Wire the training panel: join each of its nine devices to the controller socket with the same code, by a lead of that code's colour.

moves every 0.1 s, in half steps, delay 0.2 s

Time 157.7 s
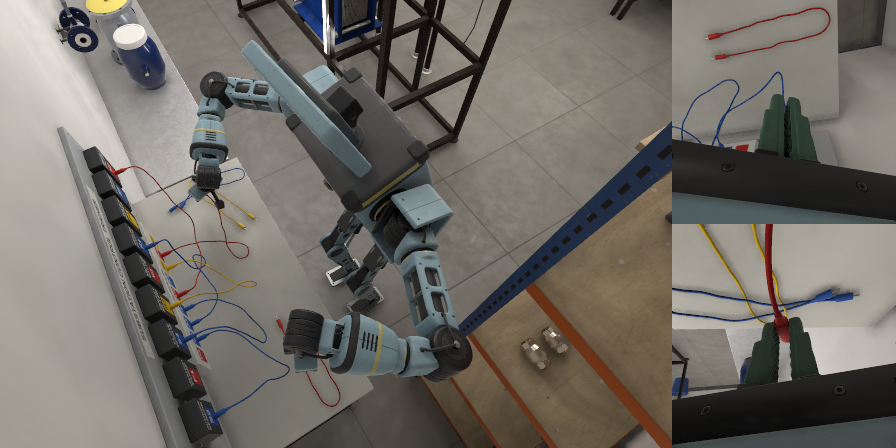C562 R379808448462587532436500423011e403744507 L481750296493600500510500401003e556724291

R539424390500448500500e486464430
R544428390500448497500e489466430
R547428389498448499500e494462427
R550434389500448500500e497464423
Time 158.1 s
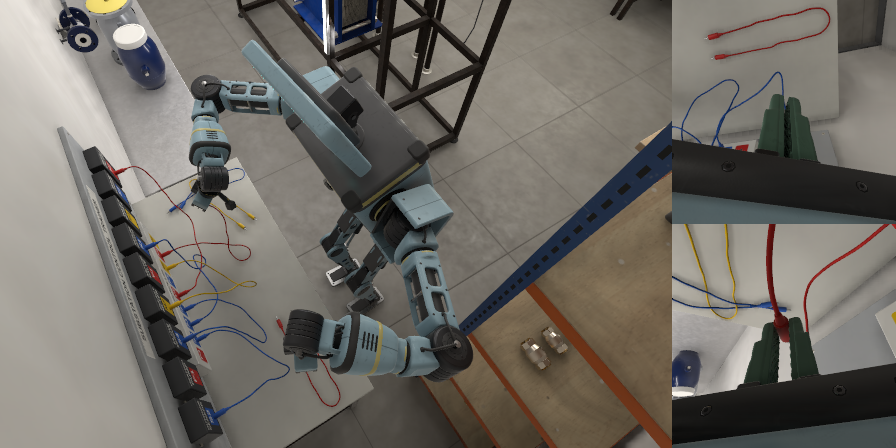C562 R387788423453587513474500403011e399736494 L481750296493600499510500401003e556723291

R547432386500450500500e503464418
R545436385500450497500e507466424
R548434382498448499500e513464423
R548442385500448500500e516470426
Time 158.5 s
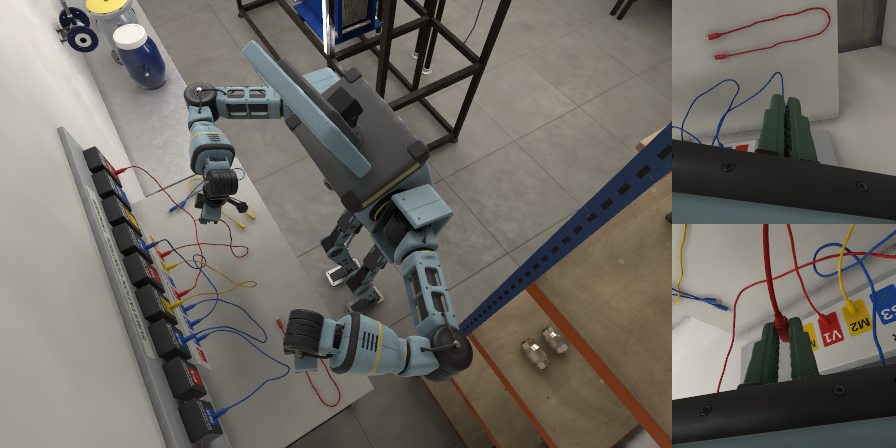C562 R397774399452588495512501401011e398728477 L481750296493600499510500401003e556723291

R537446389500454500500e520474427
R519458395498464499500e522482431
R485482409498480499500
R453502424500492500500
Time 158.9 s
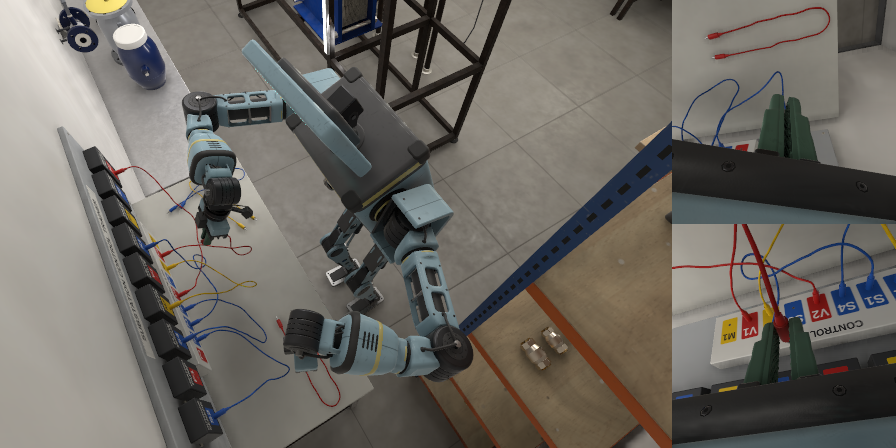C562 R406761374458588479546501411011e402721460 L481750296493600499510500401003e556723291

R432514441
R429516454
R442512470
R462506483
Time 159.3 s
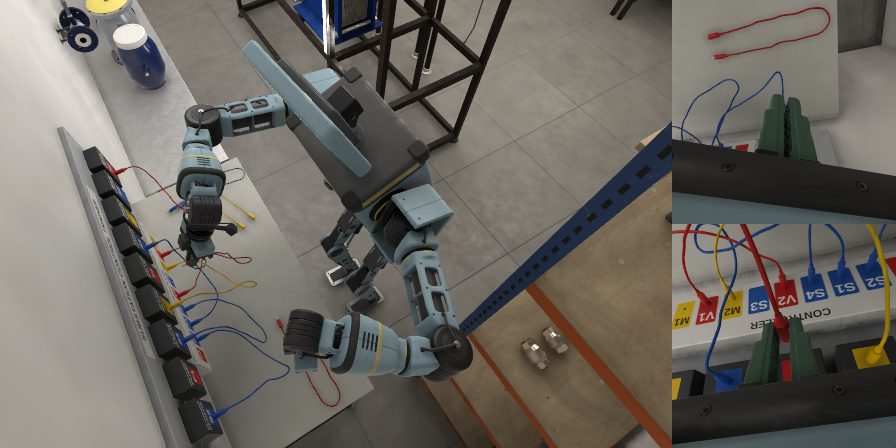C562 R398761360460588476552501414011e406722449 L481750296493600499510500401003e556723291

R481502492
hold
hold
hold
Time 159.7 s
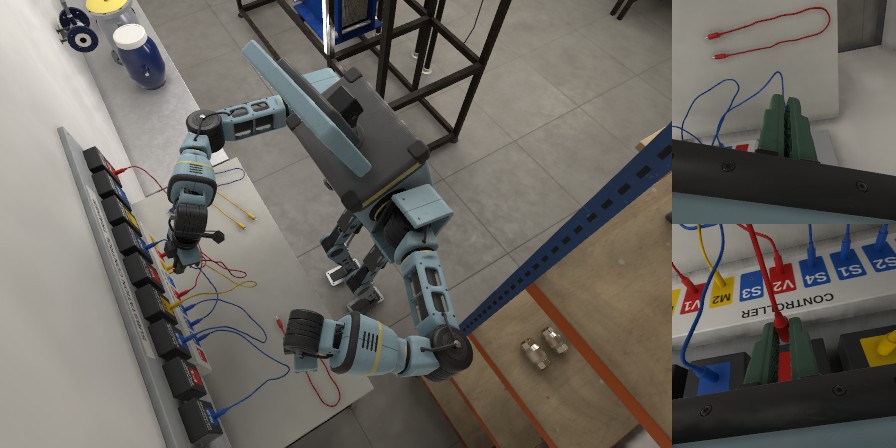C562 R390763355460588476552500414011e407724445 L481750296493600499510500401003e556723291

hold
hold
R499500502
hold
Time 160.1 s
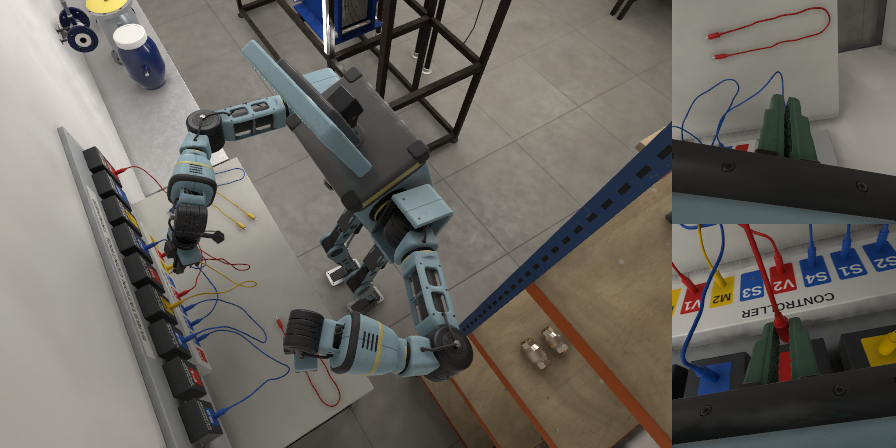C562 R390763355459588476552501414011e407724445 L481750296493600499510500401003e556723291

hold
hold
R495492496498500503500
R489484491496502505500e504486498
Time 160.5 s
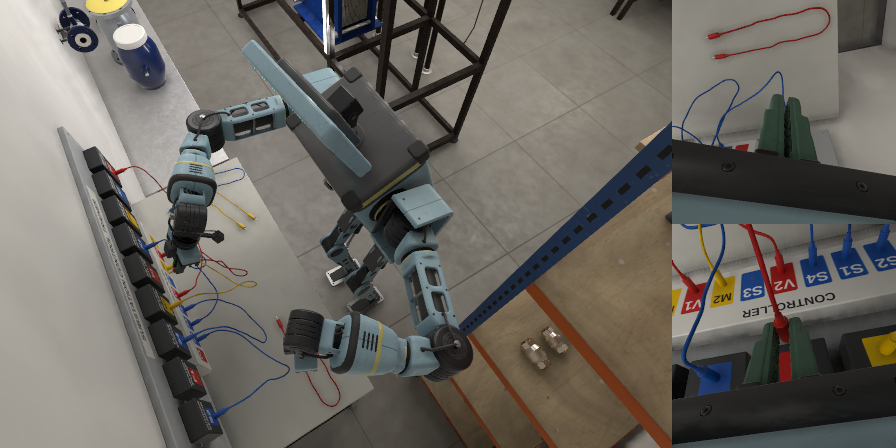C562 R390763356459588476551501414011e407724446 L481750296493600499510500401003e556723291

R483480489496502505500
R482484488498500506500
R483494489
R485498490499500502500
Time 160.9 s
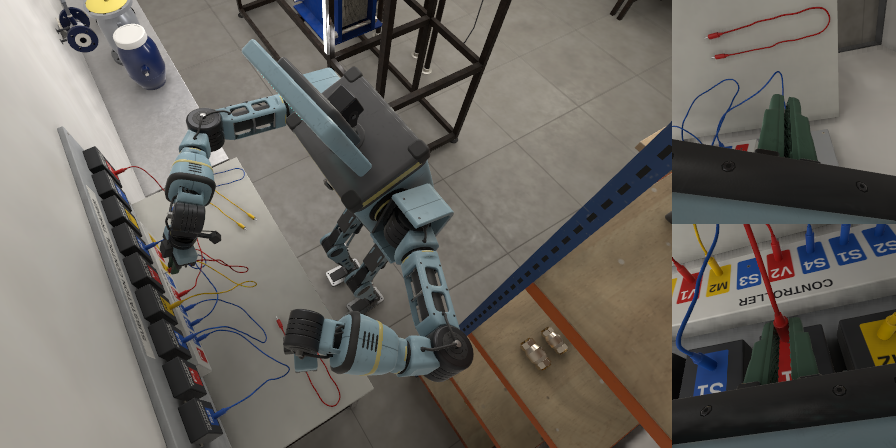C562 R387759354457586475551500414011e407722445 L481750296493600499510500401003e556723291

R485500490
R486500492
R486500492
R486500492
